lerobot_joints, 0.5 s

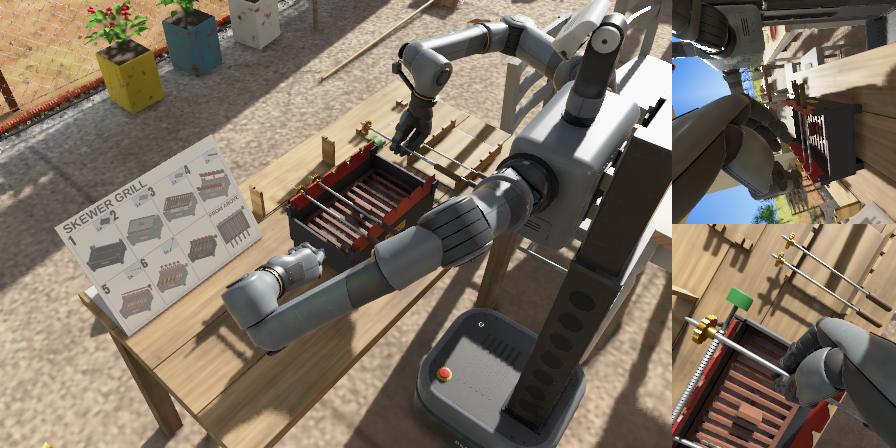R joints 75 47 -60 110 -95 88 -2, 440 53 210, 19 72 -67, -9 -67 -74, 0, tips 16 44 122, 24 52 124, 6 50 124, -13 47 120. L joints 22 125 -75 83 8 100 -21, 359 523 261, 67 -48 -57, 56 83 -3, 34, tips 17 -22 123, 26 -72 125, 6 -72 125, -13 -40 66. Torso joints 609. Base. Camera -170 1041 1165, 43 -53 -73, -78 -62 -1
{"right_j1.pos": 75.1, "right_j2.pos": 46.6, "right_j3.pos": -60.1, "right_j4.pos": 109.8, "right_j5.pos": -94.7, "right_j6.pos": 87.6, "right_j7.pos": -1.9, "right_grip.pos": 0, "right_thumb_x.pos": 16.3, "right_thumb_y.pos": 43.5, "right_thumb_z.pos": 121.9, "right_index_x.pos": 23.9, "right_index_y.pos": 51.7, "right_index_z.pos": 124.2, "right_middle_x.pos": 5.6, "right_middle_y.pos": 50.1, "right_middle_z.pos": 124.0, "right_ring_x.pos": -12.6, "right_ring_y.pos": 46.8, "right_ring_z.pos": 119.8, "left_j1.pos": 21.9, "left_j2.pos": 125.2, "left_j3.pos": -74.6, "left_j4.pos": 82.8, "left_j5.pos": 8.3, "left_j6.pos": 100.3, "left_j7.pos": -21.2, "left_grip.pos": 36, "left_thumb_x.pos": 16.9, "left_thumb_y.pos": -21.6, "left_thumb_z.pos": 123.4, "left_index_x.pos": 25.8, "left_index_y.pos": -72.3, "left_index_z.pos": 124.6, "left_middle_x.pos": 5.6, "left_middle_y.pos": -72.1, "left_middle_z.pos": 124.8, "left_ring_x.pos": -13.1, "left_ring_y.pos": -40.3, "left_ring_z.pos": 66.2, "t1.pos": 608.6, "forward.pos": 0.0, "left.pos": 0.0, "turn_left.pos": 0.0}

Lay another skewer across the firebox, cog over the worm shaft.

{"right_j1.pos": 83.1, "right_j2.pos": 25.4, "right_j3.pos": -64.7, "right_j4.pos": 90.4, "right_j5.pos": -98.0, "right_j6.pos": 86.4, "right_j7.pos": 1.7, "right_grip.pos": 0, "right_thumb_x.pos": 18.9, "right_thumb_y.pos": 57.9, "right_thumb_z.pos": 115.8, "right_index_x.pos": 23.0, "right_index_y.pos": 41.3, "right_index_z.pos": 119.8, "right_middle_x.pos": 5.6, "right_middle_y.pos": 46.4, "right_middle_z.pos": 121.5, "right_ring_x.pos": -12.7, "right_ring_y.pos": 46.1, "right_ring_z.pos": 119.5, "left_j1.pos": 21.9, "left_j2.pos": 125.3, "left_j3.pos": -74.6, "left_j4.pos": 82.8, "left_j5.pos": 8.3, "left_j6.pos": 100.4, "left_j7.pos": -21.3, "left_grip.pos": 36, "left_thumb_x.pos": 17.0, "left_thumb_y.pos": -20.8, "left_thumb_z.pos": 123.2, "left_index_x.pos": 26.2, "left_index_y.pos": -72.2, "left_index_z.pos": 124.7, "left_middle_x.pos": 5.6, "left_middle_y.pos": -72.3, "left_middle_z.pos": 124.0, "left_ring_x.pos": -13.2, "left_ring_y.pos": -40.3, "left_ring_z.pos": 66.3, "t1.pos": 608.7, "forward.pos": 0.0, "left.pos": 0.0, "turn_left.pos": 0.0}
